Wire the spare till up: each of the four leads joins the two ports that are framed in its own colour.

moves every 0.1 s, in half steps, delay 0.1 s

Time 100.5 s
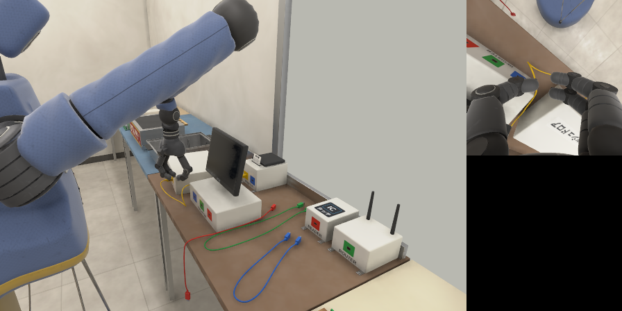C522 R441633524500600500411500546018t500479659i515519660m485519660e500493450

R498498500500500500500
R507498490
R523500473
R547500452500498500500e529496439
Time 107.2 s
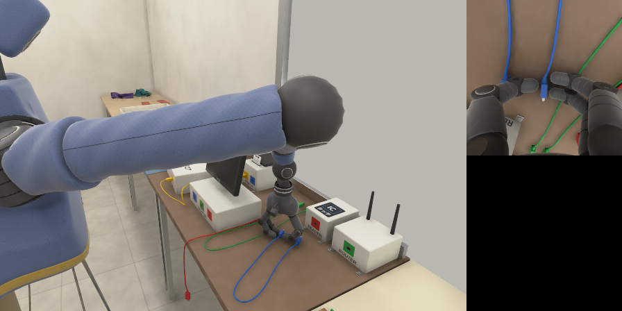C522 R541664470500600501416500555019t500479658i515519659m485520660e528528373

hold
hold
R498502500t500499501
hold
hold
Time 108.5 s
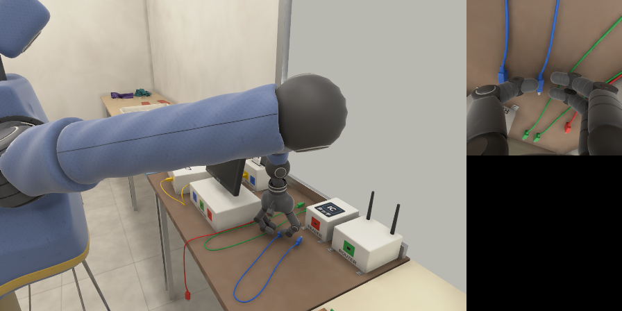C522 R538660471506599511413500549019t500479659i515520660m485519660e527527365

R490496505t500503500i500497500m500497500
R490496505502500498500t500501500i500499500m500499500
R490500505t500501499i500499499m500498499
R490502505t500499500i500500501m500500501
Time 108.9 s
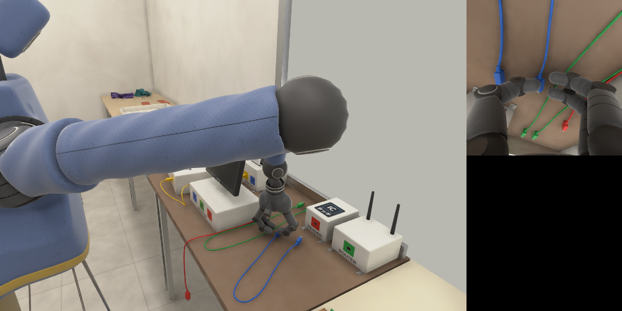C522 R536660472507599512413500549013t500482658i515517660m485517660e527527364

R492504504t500501500i500499500m500499500
R494502504t500502499i500497499m500498499
R498498502496500502500t500500501i500499500m500499500
R500492500494500504500m500500501
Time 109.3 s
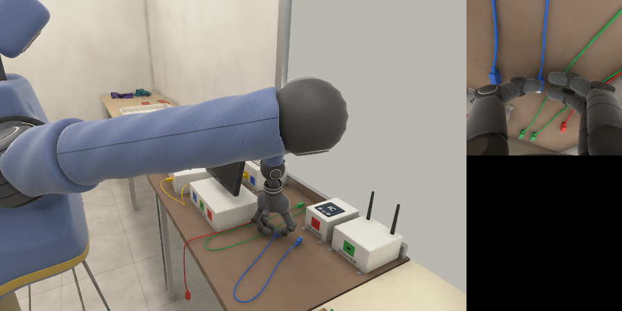C522 R535661473507599512413500548010t500483657i515516659m485516659e527528365

R500492500492498506500i500501501m500501501
R500494498492498506500
R500496500494498502500
hold
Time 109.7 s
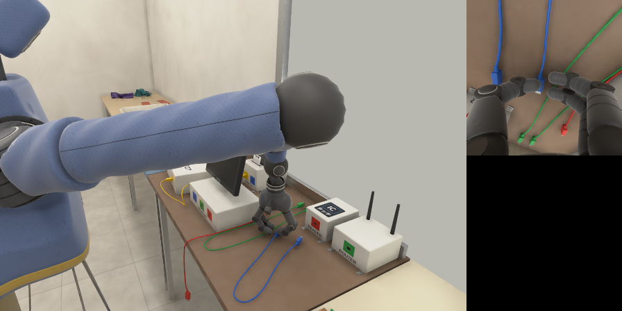C522 R536660472503600507412500548012t500482659i515516660m485516660e527527369

hold
hold
hold
Rt500501500i500499500m500499500
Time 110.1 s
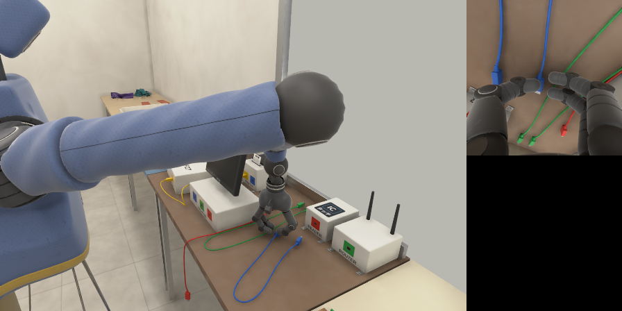C522 R536660473503600506412500547012t500482659i515516660m485516660e527526370

R498502502498506502500
R498504502498512502500t500504498i500497499m500497499
R500502500498516500500t500505500i500495500m500495500
R502498498500518498500m500495500
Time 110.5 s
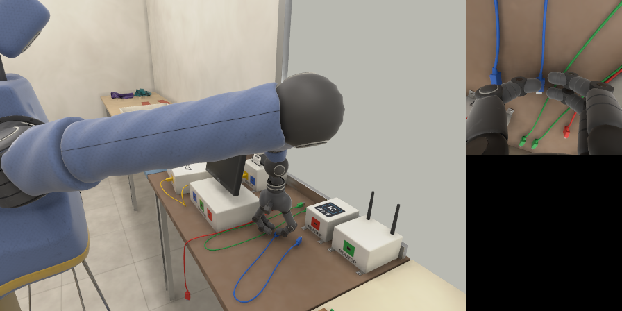C522 R536661473503600505415500552008t500485658i515514660m485515660e528527371

R502498500500524500500t500503501i500496500m500495500e502506500
R500498502498526502500t500503500i500495500m500495500
R498498504486518505500t500503500m500496500
R498496504475506511500t500497500i500503500m500503500
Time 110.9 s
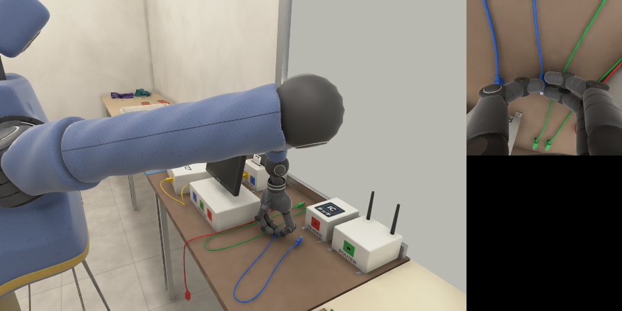C522 R537661472503600503425500566000t500489658i515509660m485509660e528527372

R500496506471496512500m500505500
R502496502473490511500i500505500m500507500
R504496496485488509500t500494500i500506500m500510501
R506496494500488506500m500510501e500498502
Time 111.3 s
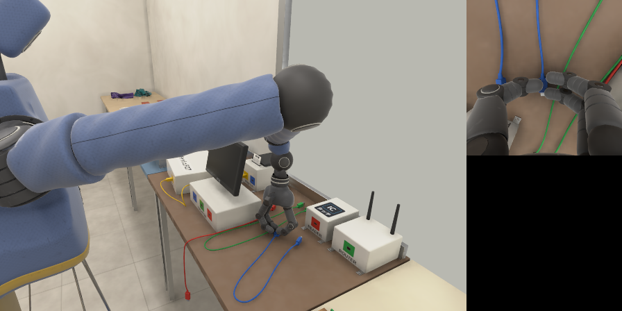C522 R537661473495599485422506563004t500486658i515513660m485512659e529525388

R504498492514484507500m500509502
R502500494522480509500
R502504496527480513500
R502504498529486516500m500502502
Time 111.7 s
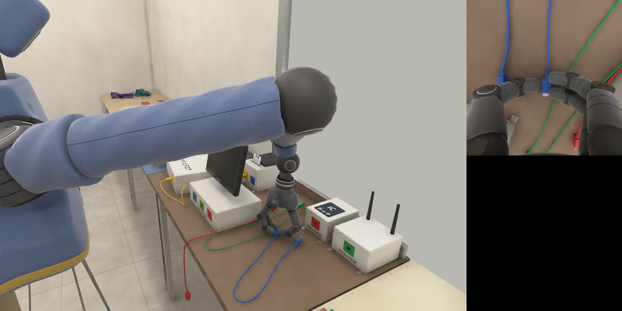C522 R539661471490599494415494553015t500481658i515517660m485521659e529526382

R502504498529490516500m500500502
R500502498525492515500
R496498500517496511500m500498501
R492496502510496503500t500499500i500502500m500499500e497506480
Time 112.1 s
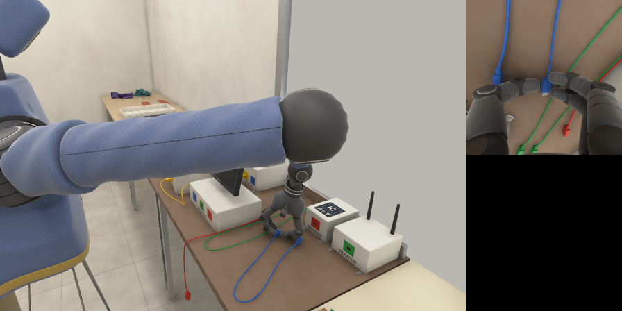C522 R539662472479597512413476543016t500481658i515517660m485521661e528532366

R488496503502492494500m500499500
R488498503495488488500m500499499
R490502503489490481500
R492506506485494475500m500499499
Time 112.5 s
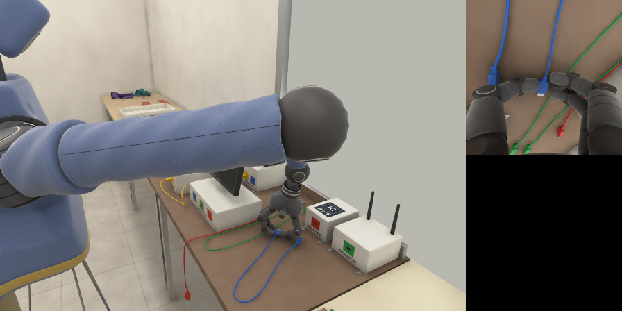C522 R537662472483598510409480538017t500480658i515518660m485520661e528531365

R494506504485496473500
R494504504487498477500
R496502502491500487500
hold
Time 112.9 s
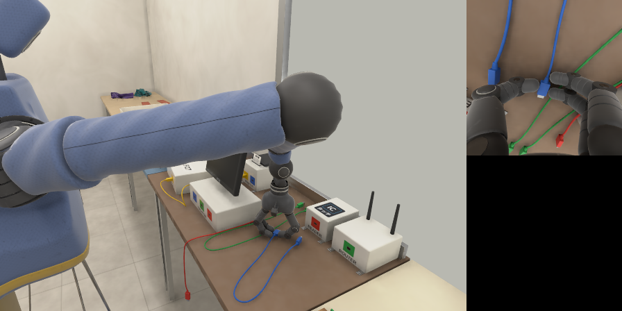C522 R537663472499600501407499536016t500480658i515518660m485518659e528527374

R498500500m500500501
hold
Rt500504500i500496500m500496501
hold
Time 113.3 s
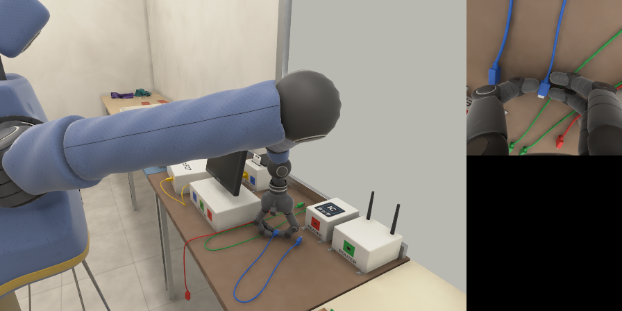C522 R537663472500600500407500536016t500480658i515518660m485518659e528527376

Rm500496501
Rt500502499i500498499m500498500
Rt500506497i500495497m500495498
Rt500509495i500492496m500493497
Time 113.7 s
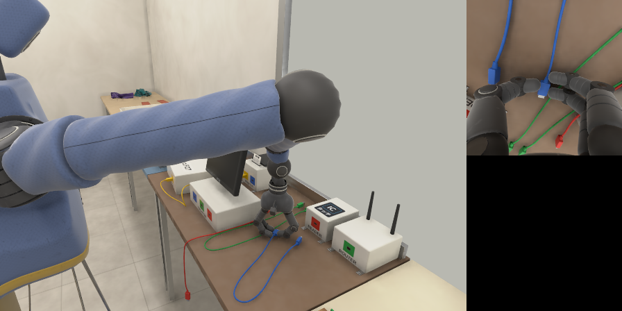C522 R537663472500600500407500536012t500482659i515516660m485517660e528526376

hold
Rm500493497
hold
hold
R494474500
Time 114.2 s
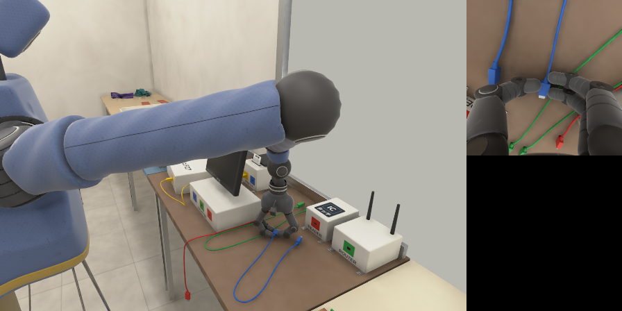C522 R537664472500600500407500536011t500483658i515515660m485517659e528527376

R488448497500500500500e493474488
R462424492500498500500e487458475
R435416483500496500500e484456465
R411418481e482456465
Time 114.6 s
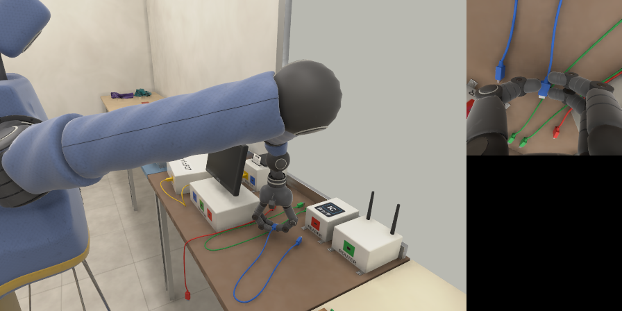C522 R534655471500600500407500536010t500483658i515515660m485517659e527521373

R399426485e483460473
R394436496500504502500e487466489
R391442510500510502500e492470502
R391448522500514502500e493470524
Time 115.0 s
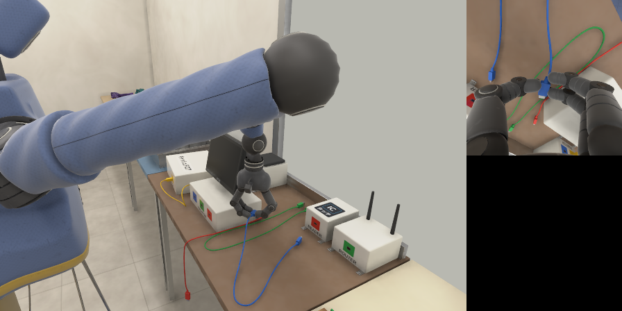C522 R514639468501600501407500536010t500483658i515515660m485517659e523511368

R390450534500518502500e494468542
R393456550502520502500e495470560
R395460562502522502500e494472576
R400466571502524504500e491476590
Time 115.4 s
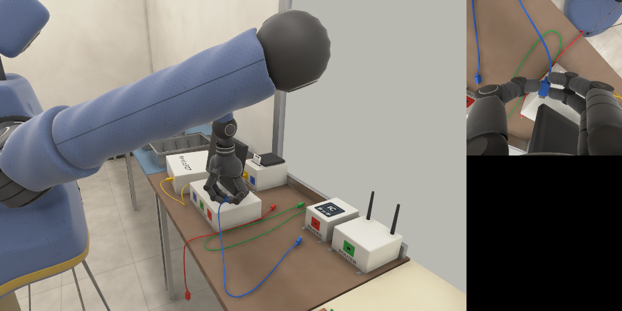C522 R492629475501600502412500547010t500483658i515515660m485517659e521504377

R402470577502524504500e489478598
R405476583502524502500e486482607
R407486585502522502500e482490613
R409498589502524502500e482500617
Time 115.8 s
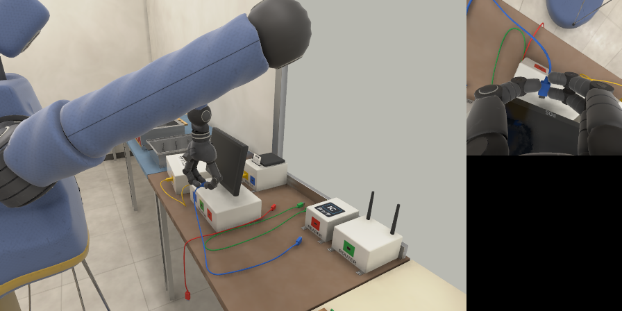C522 R472623490501600503421499562010t500483658i515515660m485517659e518497400

R413516588502524502500e482514621
R426544578502520500500
R440572565502516500500
R462588544502510500500
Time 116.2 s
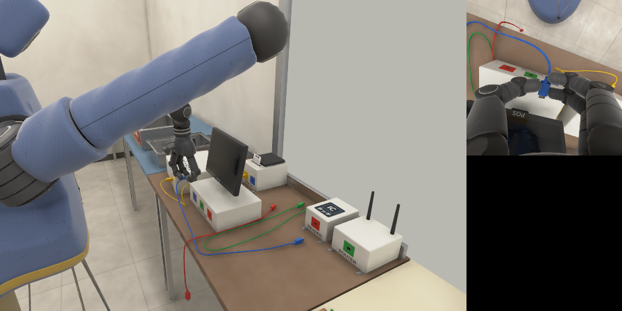C522 R456625506501600503432499573010t500483658i515515660m485517659e513499427

R481588525502506500500e509568553
R493576510e510556529
R500560502e511548515
R502550500e512544509
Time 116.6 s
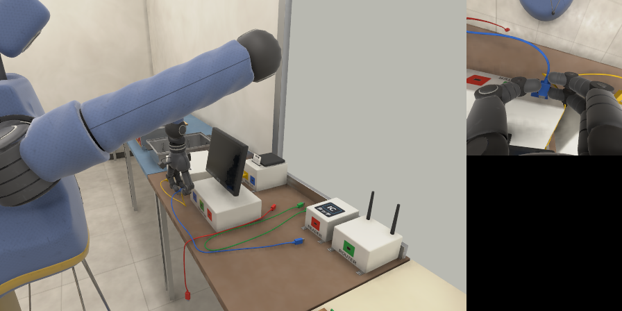C522 R449645515501600503437499578010t500483658i515515660m485517659e513512441

R500542502e510538509
R500526500e508522500
hold
R498498500
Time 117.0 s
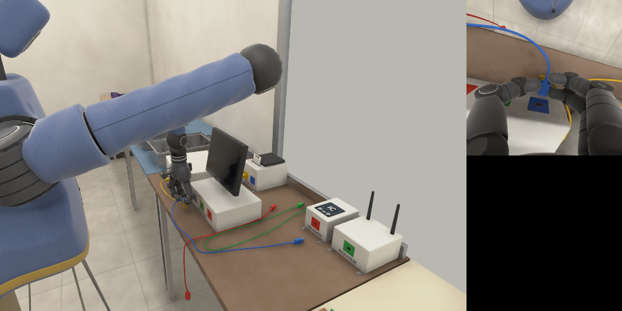C522 R449654515501600503437498578010t500483658i515515660m485517659e515518444

hold
hold
hold
R504498504500502500500
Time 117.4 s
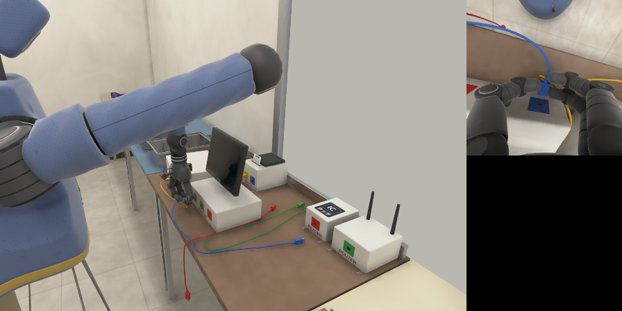C522 R450654515501600504437498577010t500483658i515515660m485517659e515518444

R512496509500504500500
R514496509500504500500
R512498509
R508498506
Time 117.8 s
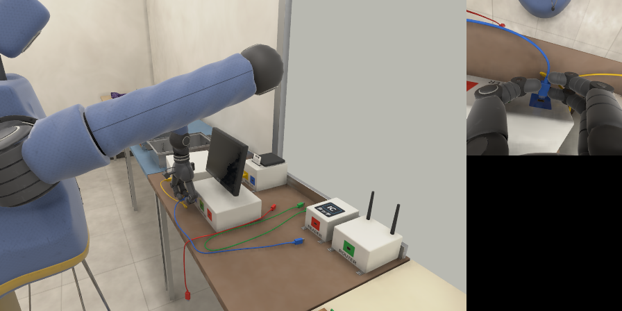C522 R452654517501600503439498579010t500483658i515515660m485517659e515519442

R504498504
R502498504
R502500504
R504500504
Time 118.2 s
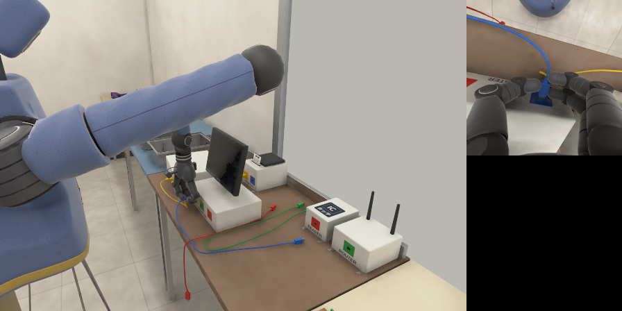C522 R454654518501600504439498579010t500483658i515515660m485517659e515519442

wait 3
R502498504
hold
hold
Rt500511494i500491496m500490496
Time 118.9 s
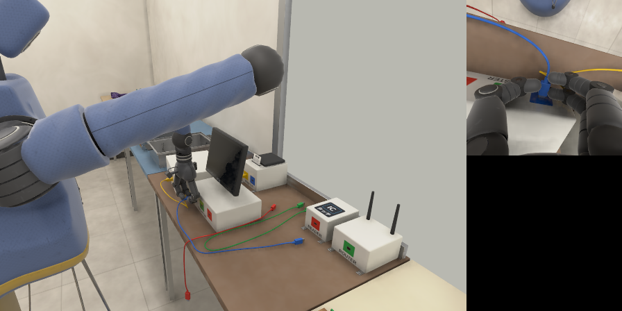C522 R454654518501600504438498579010t500483658i515515660m485517659e516519442

Rt500518488i500485491m500484492
Rt500524483i500480488m500479488
R504498504t500525483i500480488
R506498506m500478488
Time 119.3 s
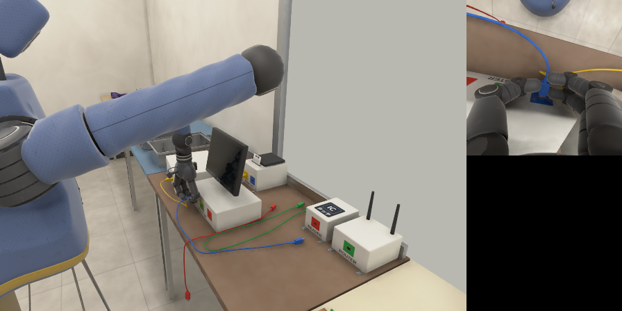C522 R454654518501600504439498579009t500484658i515513659m485517659e516519442

R508498508t500525482
R509498511i500481489
R509498511
R509498511
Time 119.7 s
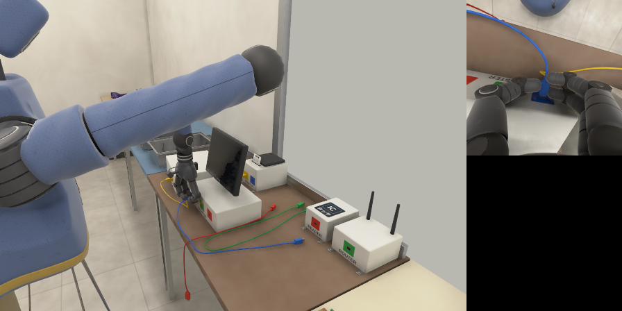C522 R455654518501600504439498579009t500484658i515512659m485517660e516519442

R511498511
R512498509
hold
hold
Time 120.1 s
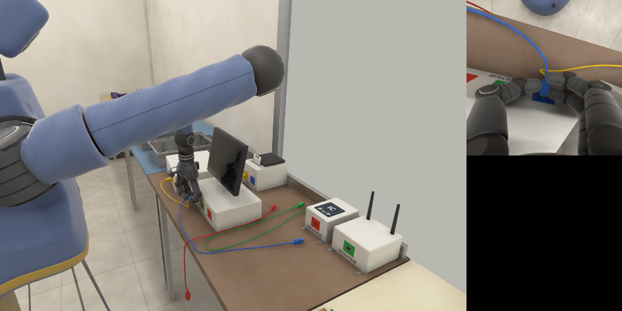C522 R456654519501600504438498579008t500484658i515512658m485517660e516519441

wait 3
R510498509
R514498509
R513498511
R515498511
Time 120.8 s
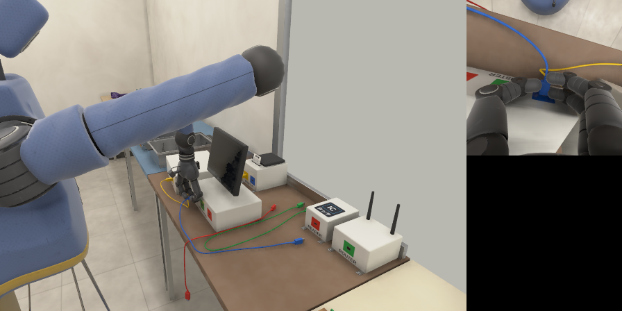C522 R457654519501600504439498579008t500484659i515513659m485517660e516519441

hold
hold
hold
hold
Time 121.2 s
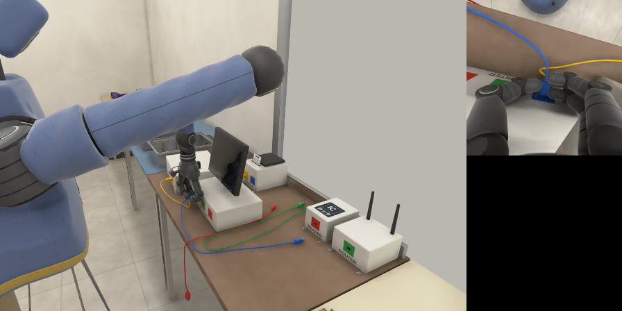C522 R458654520502600504439498580009t500484659i515513659m485517660e516520441

hold
hold
hold
hold
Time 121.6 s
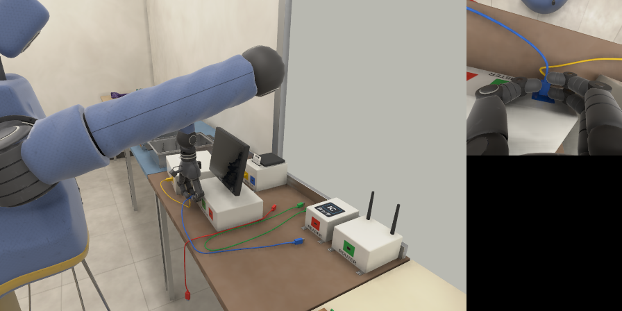C522 R458654520502600504440498580009t500484659i515513659m485517660e516519441

hold
hold
R502498500
hold
R500498500
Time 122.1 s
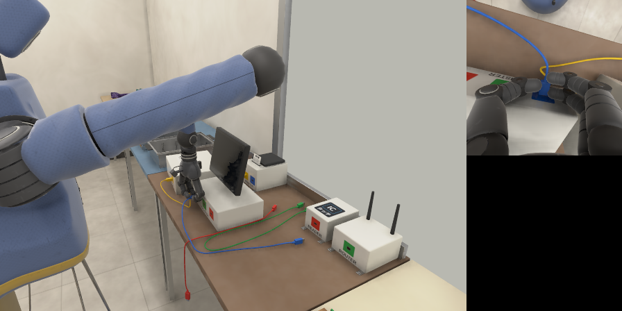C522 R458654520502600504439498580009t500484659i515513659m485517660e516519441

R496498498e500498498
R494500498e500498498
R492500498
hold
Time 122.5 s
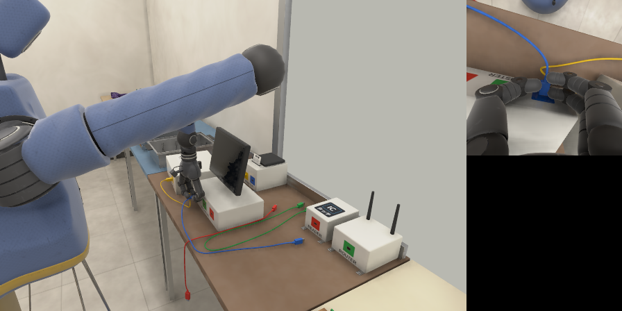C522 R458654520502600504439498579009t500484659i515513659m485517660e516519441

hold
hold
hold
hold
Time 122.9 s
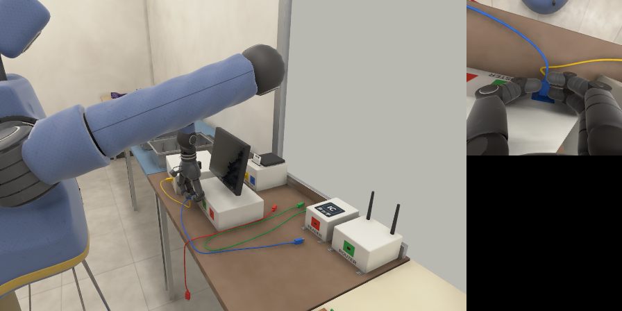C522 R458654520502600504439498579009t500484659i515513659m485517660e516518441

hold
Rt500523484i500483490m500479489
Rt500512491i500493495m500489494
Rt500498498i500505500m500500499
Rt500493500i500509501m500505500
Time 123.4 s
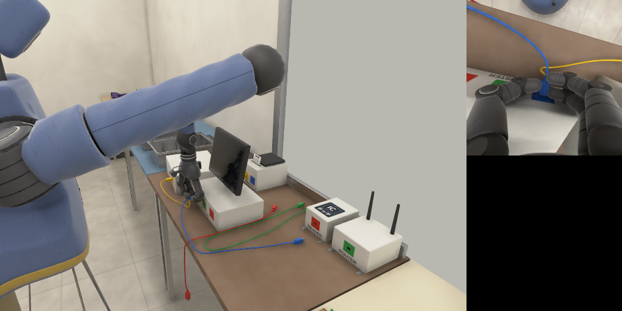C522 R458654520502600504439498579009t500484659i515513659m485517660e516519441

Rt500493500i500510502m500505500
Rt500494501m500505501
Rt500498500i500502500m500502500
hold
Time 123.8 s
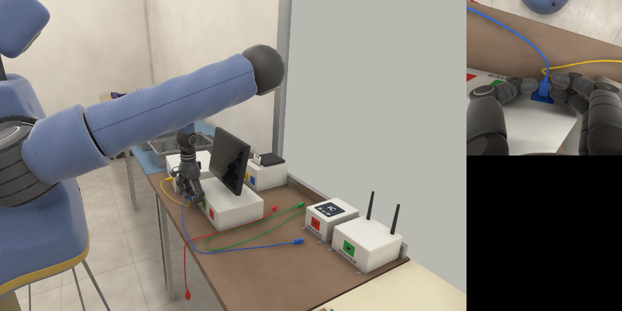C522 R458654520501600504439498579023t500477658i515522660m485522660e516519441

Rt500501500i500499500m500499500
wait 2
R496498502500512500500
R494498504498522502500
R494498502498516502500
